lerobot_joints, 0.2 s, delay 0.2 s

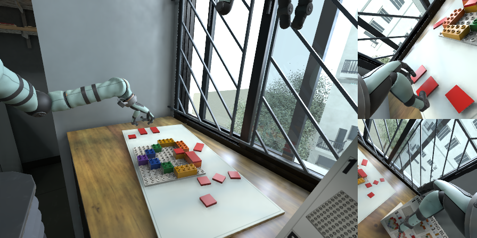R joints 128 79 -79 118 -119 102 -143, 469 -169 403, 0 0 -100, 100 0 0, 81, tips 13 -10 103, 18 89 104, 3 90 105. L joints 21 52 4 94 74 -79 23, 536 441 43, 0 1 -100, -99 11 0, 27, tips 13 -12 91, 13 -67 92, 6 -36 62. Torso joints 188. Camera 296 -316 356, 46 82 -33, 88 -48 5
{"right_j1.pos": 128.4, "right_j2.pos": 78.6, "right_j3.pos": -78.7, "right_j4.pos": 118.2, "right_j5.pos": -119.2, "right_j6.pos": 101.7, "right_j7.pos": -142.6, "right_grip.pos": 100, "right_thumb_x.pos": 12.6, "right_thumb_y.pos": -10.3, "right_thumb_z.pos": 103.3, "right_index_x.pos": 17.8, "right_index_y.pos": 89.0, "right_index_z.pos": 104.3, "right_middle_x.pos": 3.4, "right_middle_y.pos": 89.6, "right_middle_z.pos": 105.3, "left_j1.pos": 20.8, "left_j2.pos": 52.1, "left_j3.pos": 4.1, "left_j4.pos": 93.6, "left_j5.pos": 74.1, "left_j6.pos": -79.4, "left_j7.pos": 22.9, "left_grip.pos": 33, "left_thumb_x.pos": 13.0, "left_thumb_y.pos": -12.0, "left_thumb_z.pos": 90.8, "left_index_x.pos": 13.1, "left_index_y.pos": -66.7, "left_index_z.pos": 91.6, "left_middle_x.pos": 5.6, "left_middle_y.pos": -36.3, "left_middle_z.pos": 62.4, "t1.pos": 188.0}

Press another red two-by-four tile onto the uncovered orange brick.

{"right_j1.pos": 128.5, "right_j2.pos": 78.6, "right_j3.pos": -78.7, "right_j4.pos": 118.2, "right_j5.pos": -119.2, "right_j6.pos": 101.8, "right_j7.pos": -142.6, "right_grip.pos": 100, "right_thumb_x.pos": 12.6, "right_thumb_y.pos": -10.3, "right_thumb_z.pos": 103.3, "right_index_x.pos": 17.8, "right_index_y.pos": 89.0, "right_index_z.pos": 104.3, "right_middle_x.pos": 3.4, "right_middle_y.pos": 89.6, "right_middle_z.pos": 105.3, "left_j1.pos": 20.0, "left_j2.pos": 50.4, "left_j3.pos": 4.7, "left_j4.pos": 91.8, "left_j5.pos": 72.6, "left_j6.pos": -77.6, "left_j7.pos": 19.8, "left_grip.pos": 34, "left_thumb_x.pos": 12.9, "left_thumb_y.pos": -11.8, "left_thumb_z.pos": 90.9, "left_index_x.pos": 13.4, "left_index_y.pos": -66.0, "left_index_z.pos": 91.1, "left_middle_x.pos": 5.6, "left_middle_y.pos": -36.4, "left_middle_z.pos": 62.1, "t1.pos": 187.6}
